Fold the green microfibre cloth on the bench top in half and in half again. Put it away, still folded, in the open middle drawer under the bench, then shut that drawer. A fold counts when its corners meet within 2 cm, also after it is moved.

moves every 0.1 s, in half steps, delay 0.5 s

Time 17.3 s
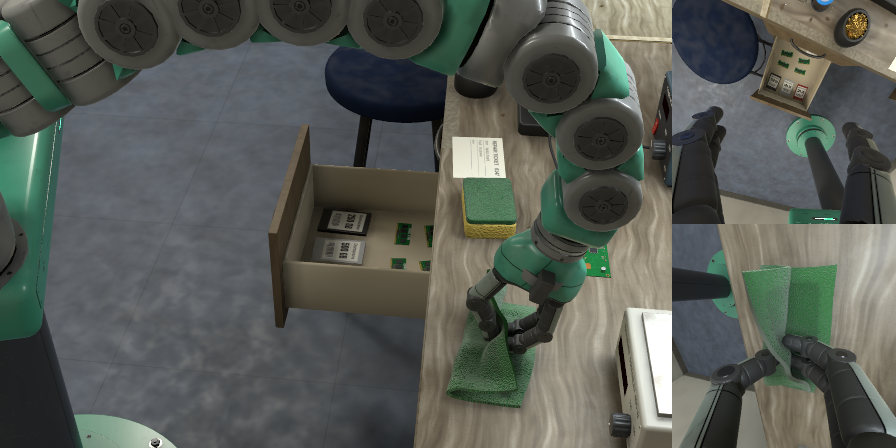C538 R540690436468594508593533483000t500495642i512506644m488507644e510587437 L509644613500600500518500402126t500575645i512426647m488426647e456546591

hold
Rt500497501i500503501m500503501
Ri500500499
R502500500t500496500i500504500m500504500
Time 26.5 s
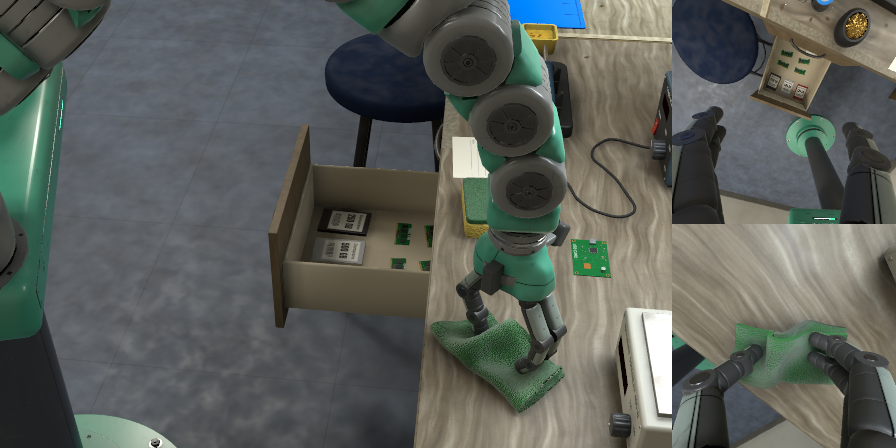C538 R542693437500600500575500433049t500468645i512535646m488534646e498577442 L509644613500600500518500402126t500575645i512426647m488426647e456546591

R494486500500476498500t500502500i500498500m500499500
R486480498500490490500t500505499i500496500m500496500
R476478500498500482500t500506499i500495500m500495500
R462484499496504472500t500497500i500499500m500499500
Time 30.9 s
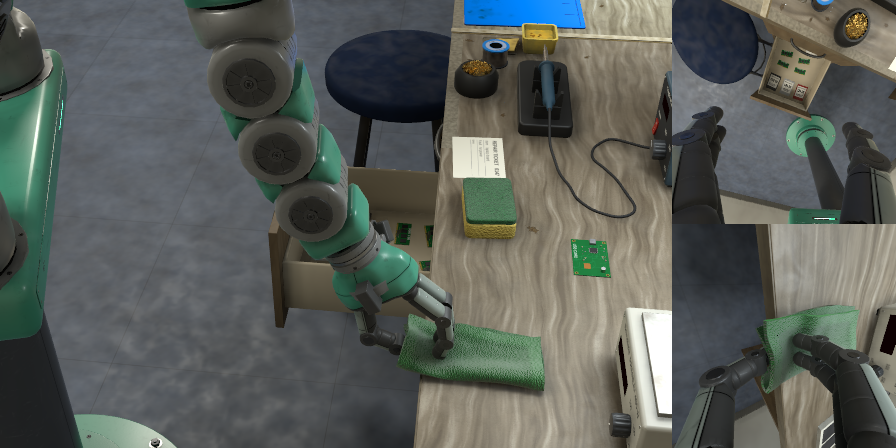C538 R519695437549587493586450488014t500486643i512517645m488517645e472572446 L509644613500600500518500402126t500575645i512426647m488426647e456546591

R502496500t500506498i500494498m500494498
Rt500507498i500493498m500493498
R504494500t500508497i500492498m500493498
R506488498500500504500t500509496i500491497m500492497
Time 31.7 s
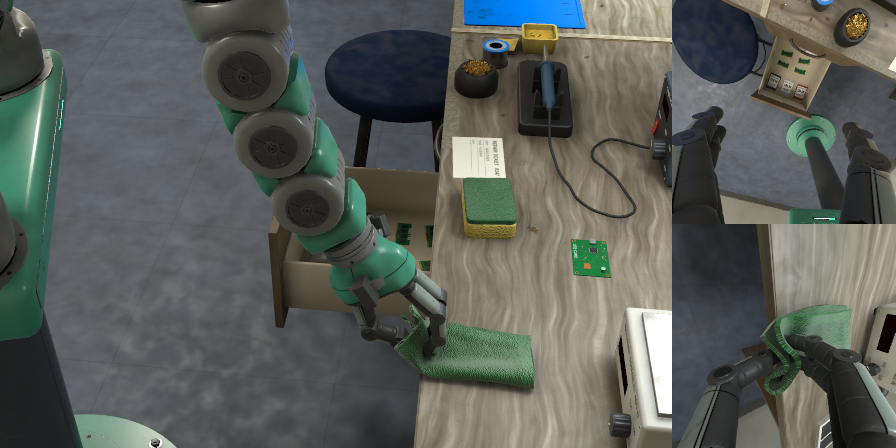C538 R519693438549587493586450488001t500493642i512511645m488510645e470571447 L509644613500600500518500402126t500575645i512426647m488426647e456546591

R528486494503500536500t500514493i500487495m500488495
R520490496504500526500t500515492m500487495
R512494498502500514500t500516491i500486494
Rt500517491m500486494
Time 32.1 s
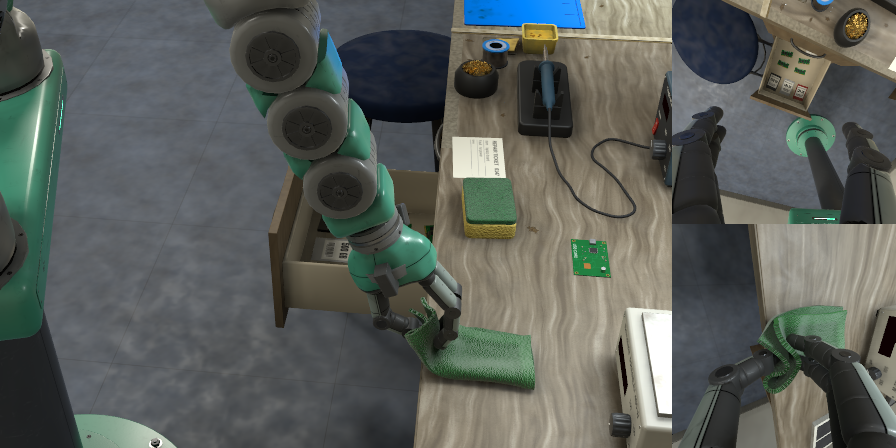C538 R522689437537593495592462487000t500493643i512510645m488510645e472567445 L509644613500600500518500402126t500575645i512426647m488426647e456546591

Rt500518490i500485493
Rm500485493
Rt500519489i500484493
R506498500500500502500t500520488i500483492
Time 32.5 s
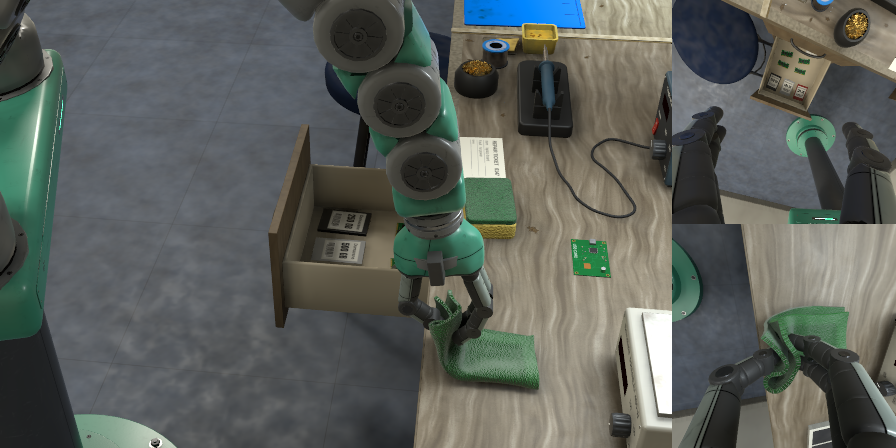C538 R527686436515599498598485486000t500493643i512509645m488509645e480565441 L509644613500600500518500402126t500575645i512426647m488426647e456546591

R512494498502500506500t500521488m500484492
R524488496502498514500t500521487i500482492m500483492
R534486495502498520500t500522487
R538490495504500526500t500523486i500481491m500482491
R540496495505500530500m500481491
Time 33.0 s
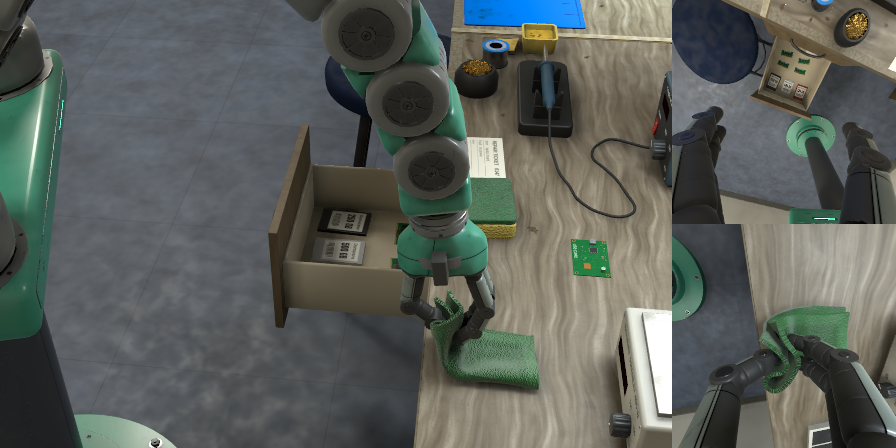C538 R527686436514599498598486486000t500493643i512509645m488509645e481565441 L509644613500600500518500402126t500575645i512426647m488426647e456546591

R540506495503500532500t500524485
R536516497503500532500
R532522497503500530500
R526524496504500526500
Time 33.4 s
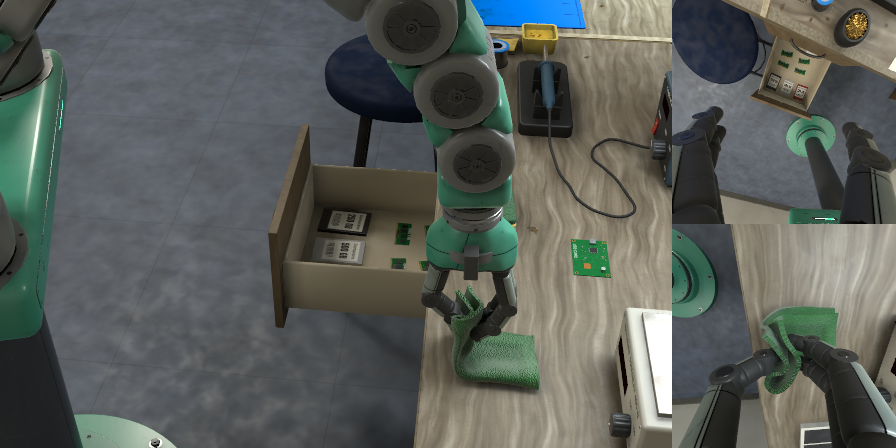C538 R532684436502600499599498487000t500493643i512509645m488508645e487567439 L509644613500600500518500402126t500575645i512426647m488426647e456546591

R520524498502500518500
R514518500502500512500i500481491
R508512500t500523486i500482491m500483492
R506504498500498502500t500512493i500491496m500492496
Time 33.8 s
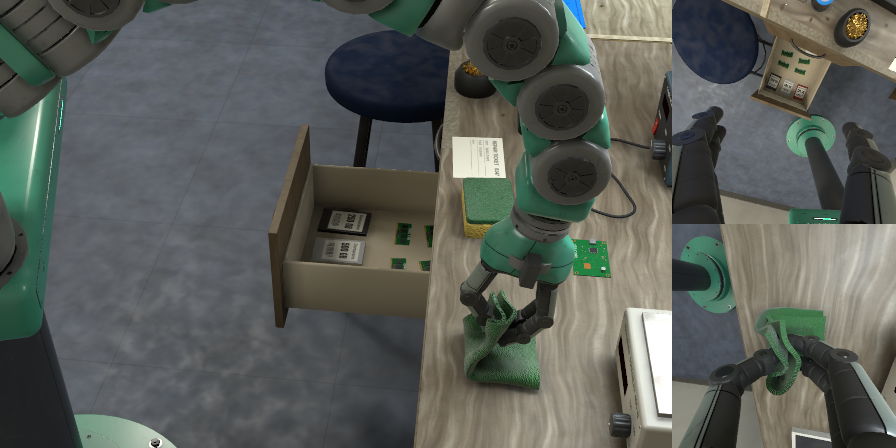C538 R540685435479598503597522487000t500493643i512509645m488508644e502578438 L509644613500600500518500402126t500575645i512426647m488426647e456546591

R500502500t500497500i500502500m500503501
Rt500490502i500508502m500509502
Rt500489502i500509502m500510502
Rt500491502i500508502m500508502
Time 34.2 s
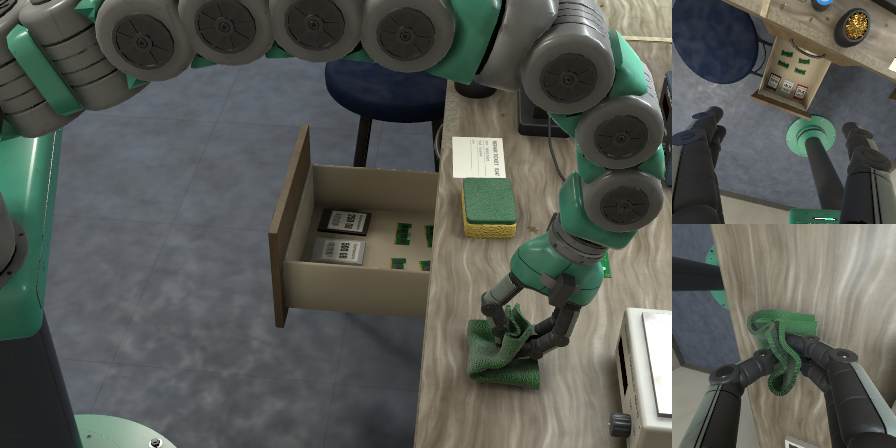C538 R544689434466594505593534488000t500493643i512508645m488508644e513591438 L509644613500600500518500402126t500575645i512426647m488426647e456546591

Rt500497501i500503501m500503501
hold
Rt500496500i500504500m500504500
R504500500t500496500
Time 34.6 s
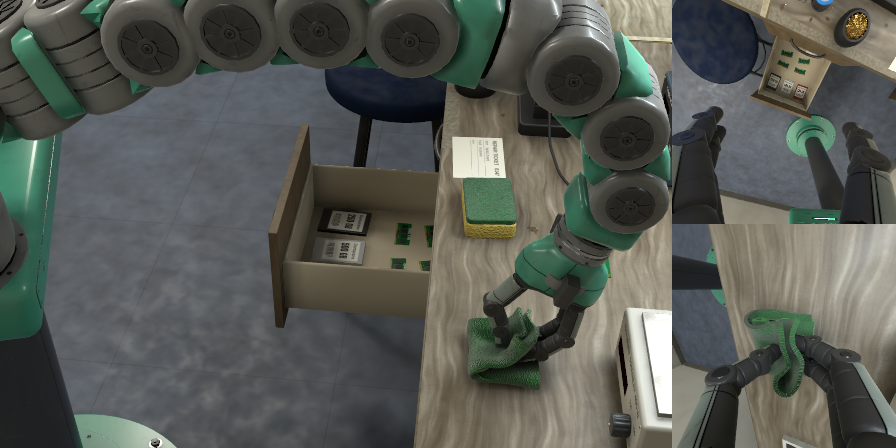C538 R544690434466594504593534488009t500487644i512513646m488513646e514593438 L509644613500600500518500402126t500575645i512426647m488426647e456546591

R506500498500500498500t500497500
R508500498498500492500t500498500i500503500m500502500
R512498498498502486500
R518496498496500478500m500501500
R524492496497500470500
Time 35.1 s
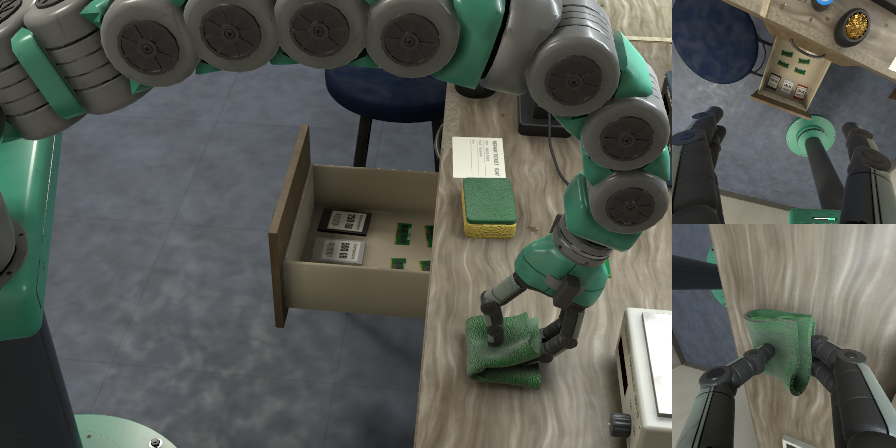C538 R544690434466594504593534488020t500481646i512518647m488518647e514593438 L509644613500600500518500402126t500575645i512426647m488426647e456546591

R530490497497500466500
R528488496497500470500t500497500i500503500m500504500
R518480498496500476500t500491500i500509500m500509500
R504474500496500478500t500497500i500503500m500503500
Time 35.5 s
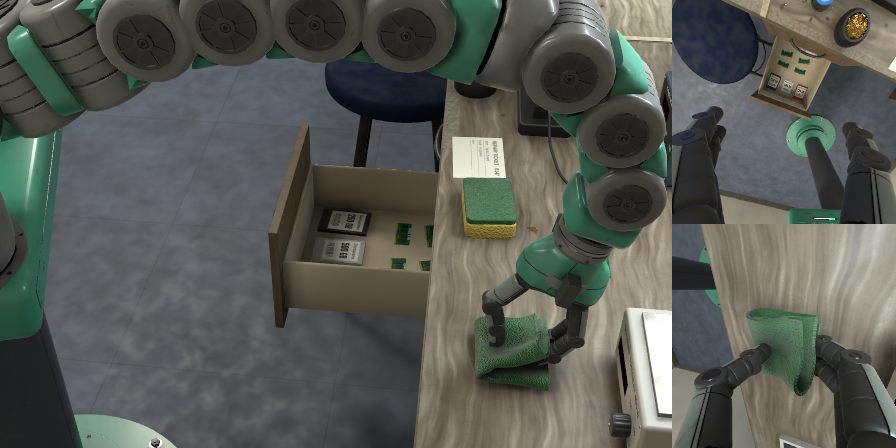C538 R546690434471596504595529488028t500477646i512522647m488521647e512591438 L509644613500600500518500402126t500575645i512426647m488426647e456546591

R482480502498500478500t500494500i500506500m500506500
R466484503498500476500t500491500i500509500m500509500
R452498505496500474500t500485500i500514500m500515500
R446506507496500472500t500483500i500517500m500518500
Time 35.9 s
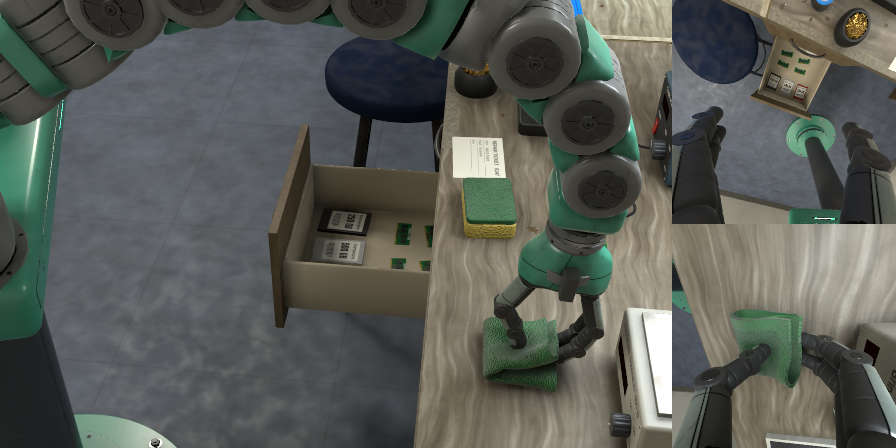C538 R552688433492600501599508487030t500476646i512523647m488523647e506582438 L509644613500600500518500402126t500575645i512426647m488426647e456546591

R444514507497500470500t500482499i500518499m500519499
R442514507497500468500t500482499i500519499m500518499
R444516507497500468500
R448516507497500470500t500493500m500507500
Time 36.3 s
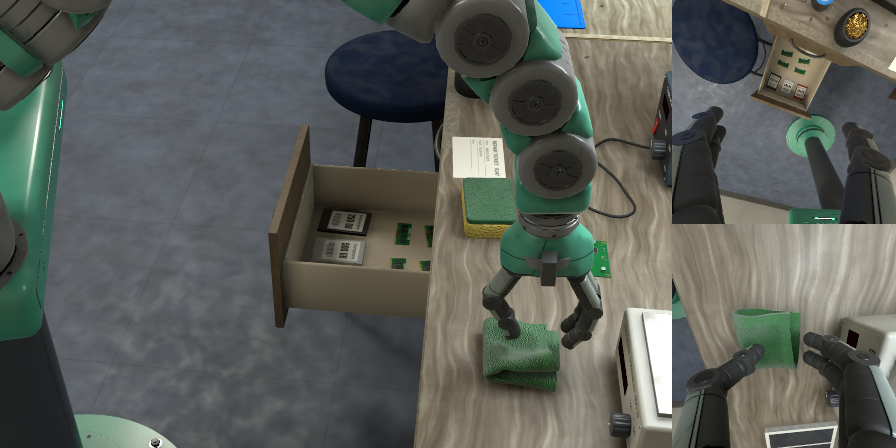C538 R550684433509600499599491487046t500468646i512531647m488531647e496573438 L509644613500600500518500402126t500575645i512426647m488426647e456546591

R456514505496500476500
R470510503498500484500
R482512502500500490500t500491499
Rt500488499
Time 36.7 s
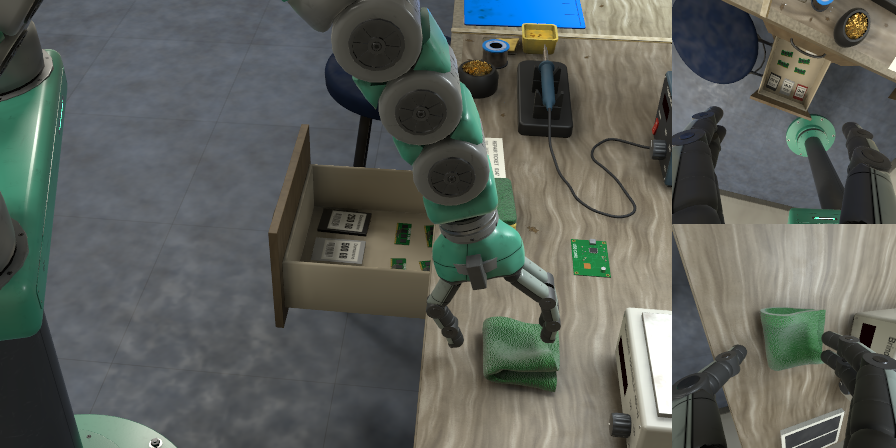C538 R538686435531595496594468488089t500446646i512552647m488552647e482567441 L509644613500600500518500402126t500575645i512426647m488426647e456546591

Rt500484499
Rt500482498
Rt500480498
R494510502t500474496i500504500m500504500
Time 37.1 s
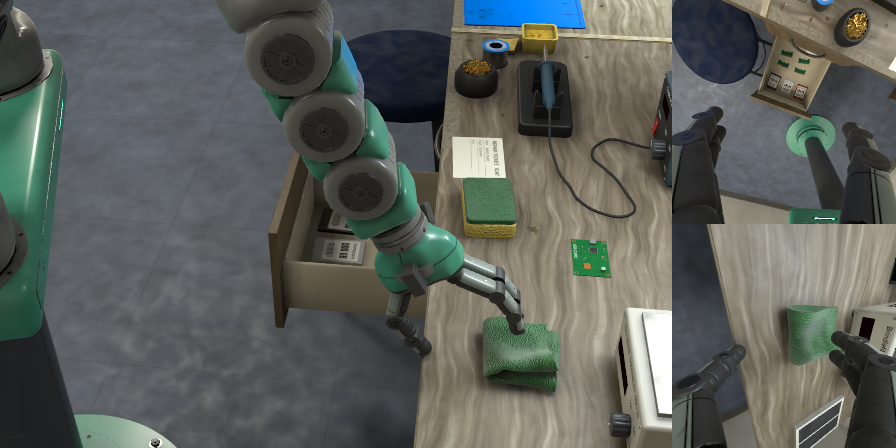C538 R530688436548587494587452489093t500449646i512559646m488560647e473568445 L509644613500600500518500402126t500575645i512426647m488426647e456546591

R490506502t500471495i500505500
R492500502t500487497i500503500
R496494502t500500501i500506500m500506500
R500498500500504500500t500506503i500504500m500504500
R504504500498510502500t500500502i500508500m500508500
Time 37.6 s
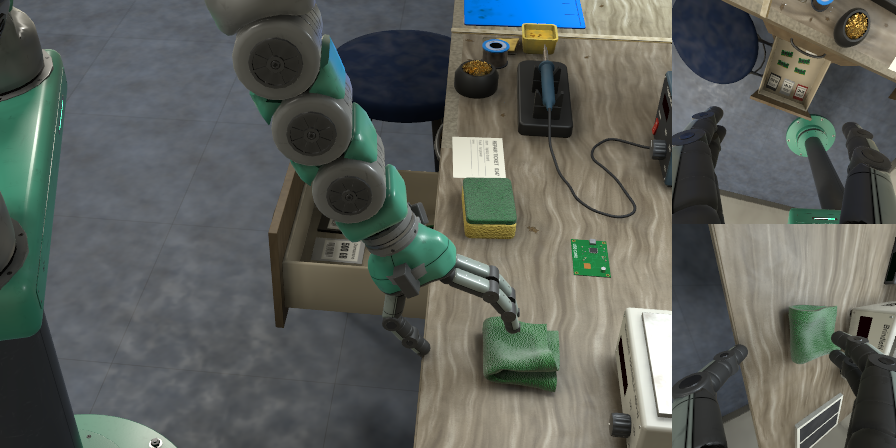C538 R529687436550586494586450489093t500450646i512559646m488560647e473568444 L509644613500600500518500402126t500575645i512426647m488426647e456546591

R506510500498510502500t500497501i500507500m500507500
R506514502500506500500i500505500
R506518500
R508526498
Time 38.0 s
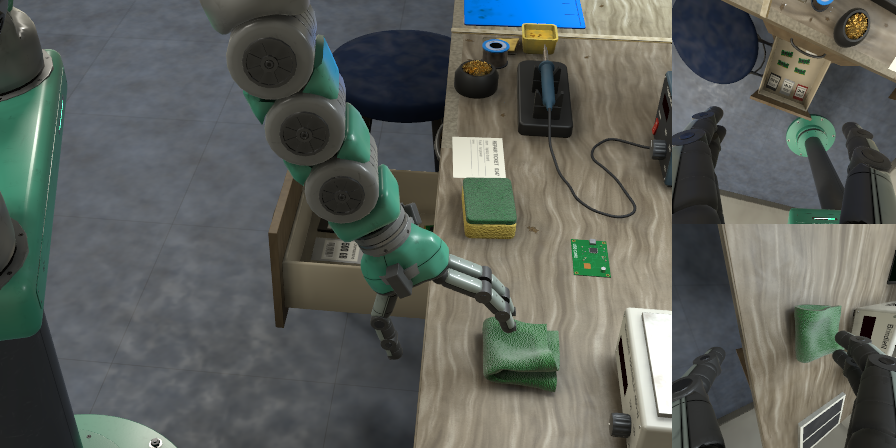C538 R527688436550587494586450489121t500426643i512565647m488565647e472568445 L509644613500600500518500402126t500575645i512426647m488426647e456546591

R510530498
R510530500
R508528500
R506530498
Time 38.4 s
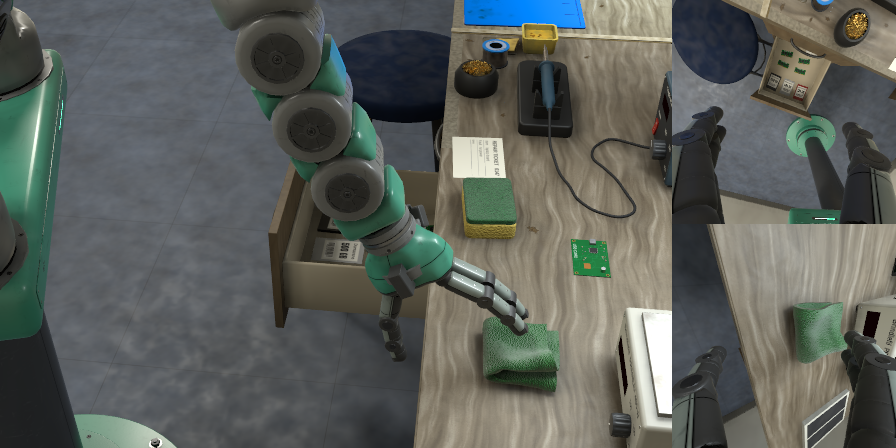C538 R528689436549587490585450484126t500425645i512574646m488574647e474569449 L509644613500600500518500402126t500575645i512426647m488426647e456546591

R504528498
R502520500
R500510500t500502500i500499500m500499500
R496504500t500508503i500493503m500493503
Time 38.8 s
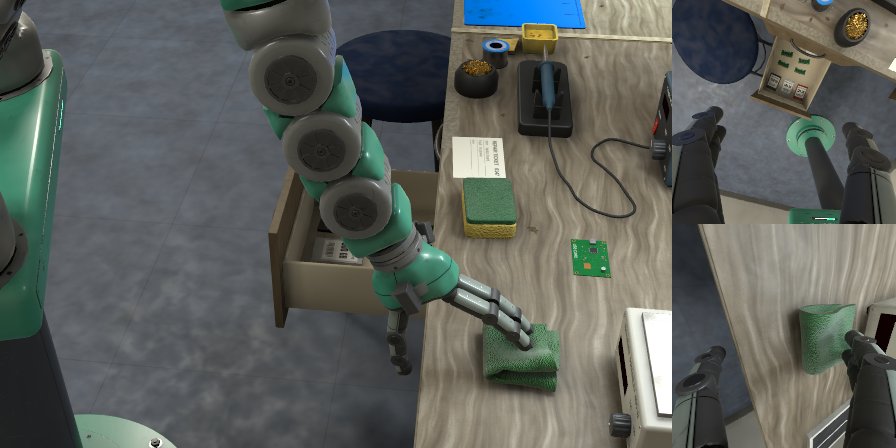C538 R530695436549587490585451484126t500425645i512574646m488574647e478575449 L509644613500600500518500402126t500575645i512426647m488426647e456546591

R494500502t500502500i500496501m500496501
R494498502t500503500i500493501m500494501
R494498502m500494500
R494498500t500503499i500494500m500494500
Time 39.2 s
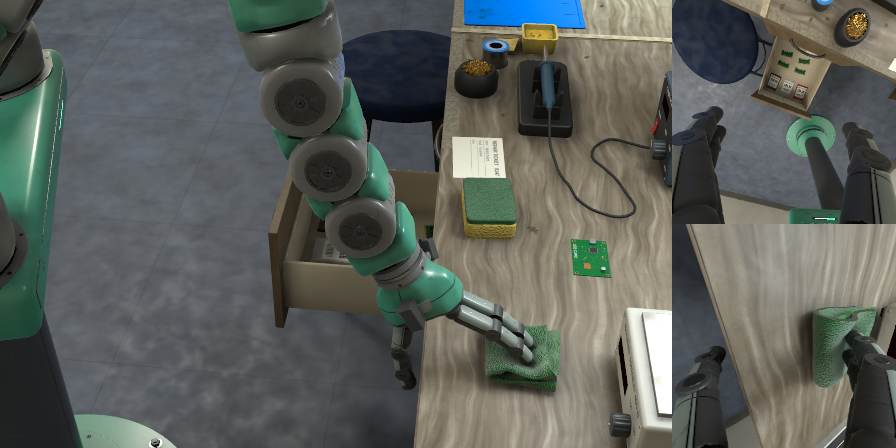C538 R531701436549587490585450484126t500425645i512575646m488575646e481579449 L509644613500600500518500402126t500575645i512426647m488426647e456546591

R492498500i500493501m500494501
R492498502t500503500i500493501m500493501
R494498502i500493501m500493501
R496498502t500502500i500493501m500493501
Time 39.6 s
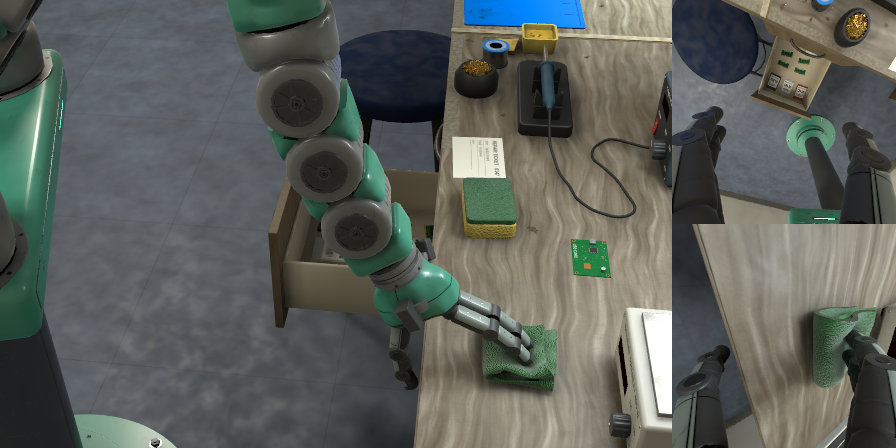C538 R530701436549586490585450484126t500429646i512574646m488574646e481579449 L509644613500600500518500402126t500575645i512426647m488426647e456546591

R494498502t500507500i500493501m500494501
R494498502t500508500i500493501m500494501
R494498500t500508500m500489501
R496498500t500506499i500494500m500489500
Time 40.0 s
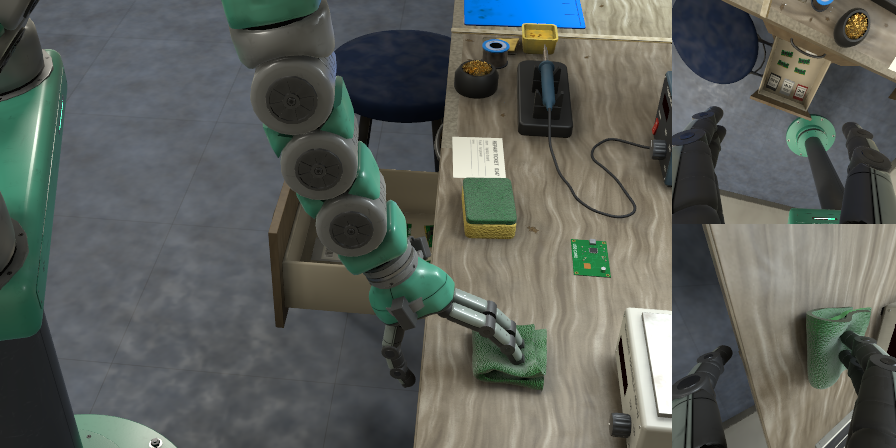C538 R529700436549586490585450484119t500433646i512569646m488569646e480579449 L509644613500600500518500402126t500575645i512426647m488426647e456546591

R496498500t500505499i500489500m500488500
R496498502t500504499i500494500m500494500
R494498502t500505500i500493500m500493500
R494498502i500493501m500493501
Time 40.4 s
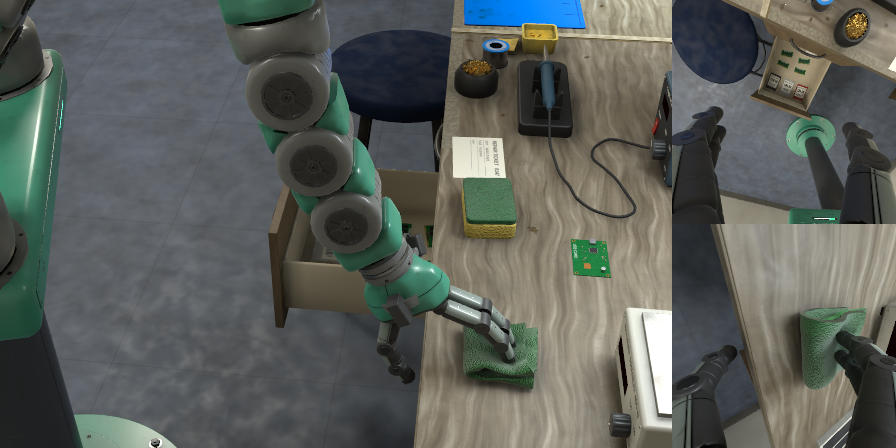C538 R528699437549587490585450484108t500439646i512564646m488565646e479578450 L509644613500600500518500402126t500575645i512426647m488426647e456546591

R496496500t500506501i500493501m500493501
R496496500i500493501m500493501
R496498502t500506500i500489500m500489500
R496498502t500499500i500495500m500495500
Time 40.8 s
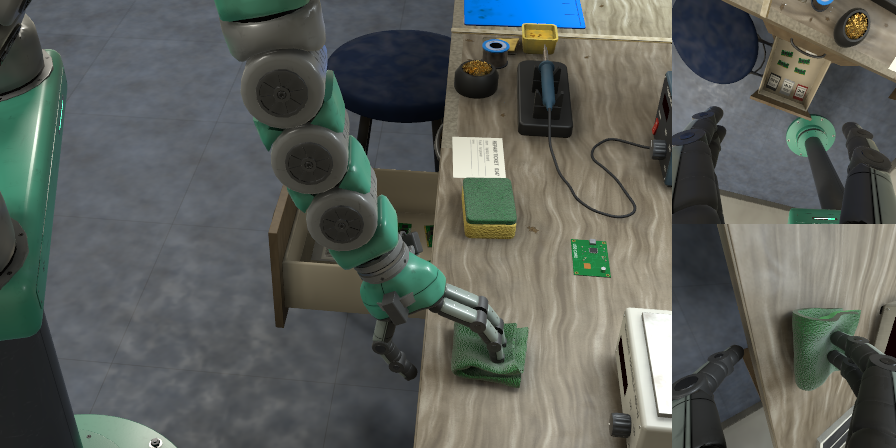C538 R527699437549587490585450484094t500447645i512558646m488557646e478577450 L509644613500600500518500402126t500575645i512426647m488426647e456546591

R494496500t500508499i500489500m500489500
R494496500t500497500i500495501m500495501
R494498502t500503500i500491500m500491500
R494498502t500505500i500495500m500495500
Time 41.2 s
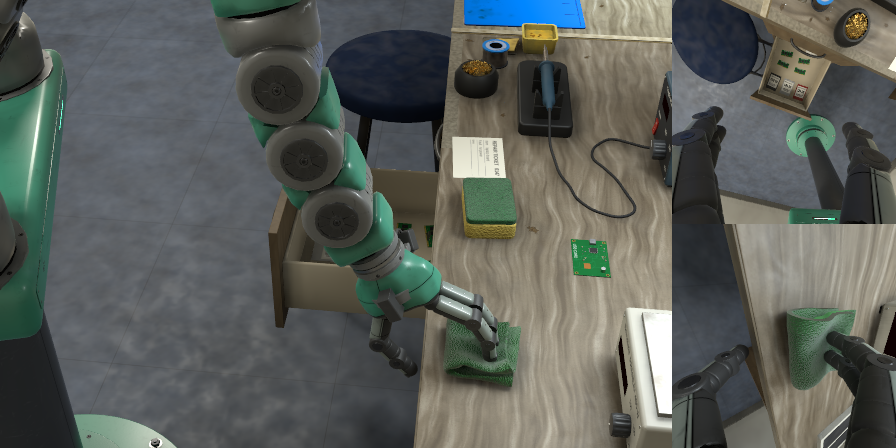C538 R525698437549587490585450484084t500452646i512553646m488553646e477576450 L509644613500600500518500402126t500575645i512426647m488426647e456546591

R494496502t500508500i500490500m500490500
R496496500t500504500i500489500m500489500
R496498500t500505500i500488500m500488500
R494498502t500505500i500494500m500495500
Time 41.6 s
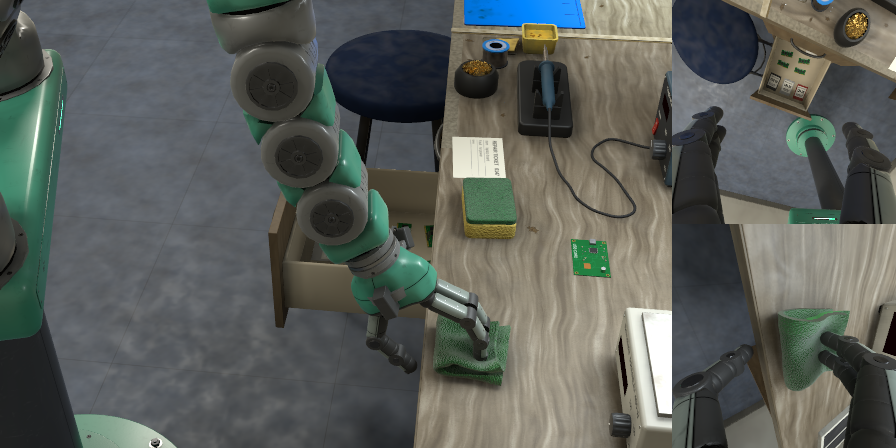C538 R524697437549587490585450484073t500457645i512547646m488546646e476575450 L509644613500600500518500402126t500575645i512426647m488426647e456546591

R492498502t500505500i500492500m500495500
R494498502t500505500i500495500m500495500
R494498502t500505500i500490500m500489500
R494498500t500505500i500490500m500489500
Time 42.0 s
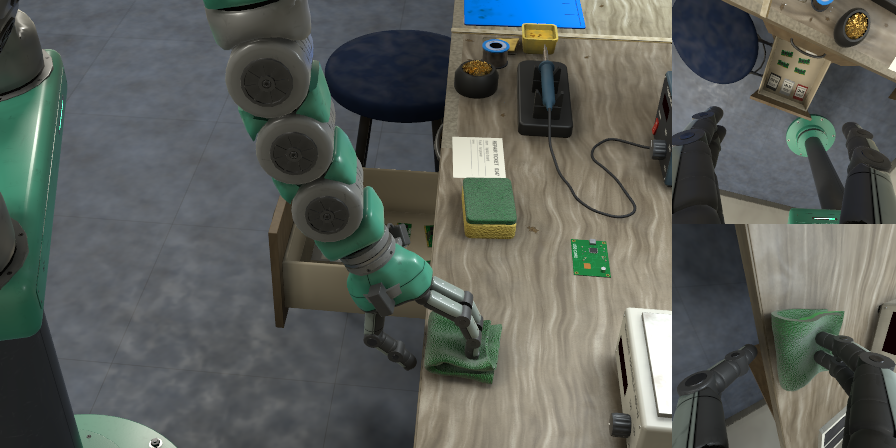C538 R523696437549587490585450484062t500462646i512541647m488540647e475575450 L509644613500600500518500402126t500575645i512426647m488426647e456546591

R494496500t500505500i500488500m500488500
R494498502t500505500i500494500m500494500
R494498502t500506500i500493499m500493499
R494498502t500505500i500493499m500493499
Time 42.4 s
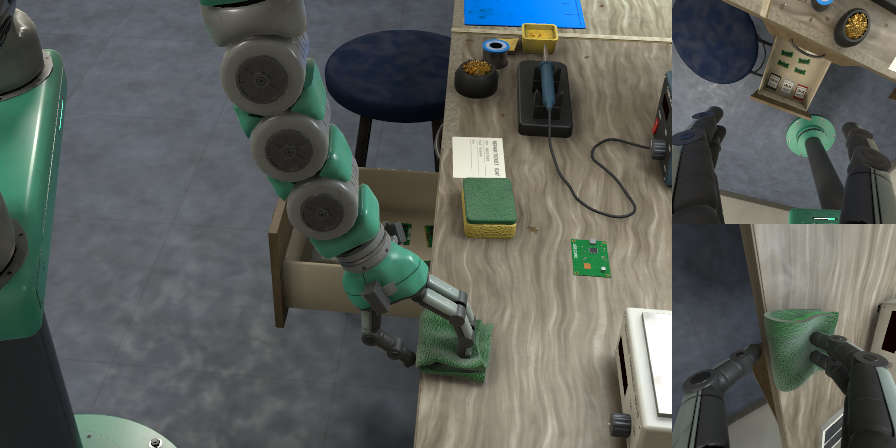C538 R522696438549587490585450484052t500467646i512536647m488536647e474574451 L509644613500600500518500402126t500575645i512426647m488426647e456546591

R496498502t500506500
R496498502t500506500i500494500m500494500
R496498502t500505500i500494500m500494500
R496498502t500505500i500494500m500494500
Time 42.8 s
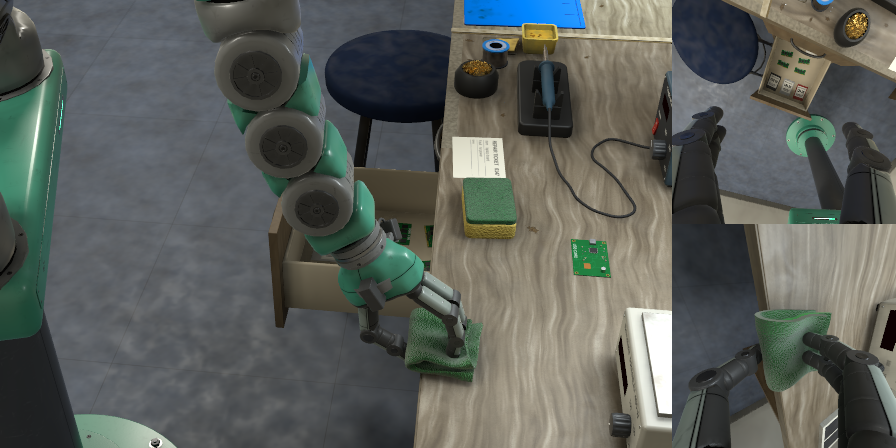C538 R521695438549587490585450484038t500473646i512528647m488528647e473573451 L509644613500600500518500402126t500575645i512426647m488426647e456546591

Rt500505500i500489499m500493499
R498500500t500505500i500492499m500492499
Ri500492499
Ri500492499m500493499
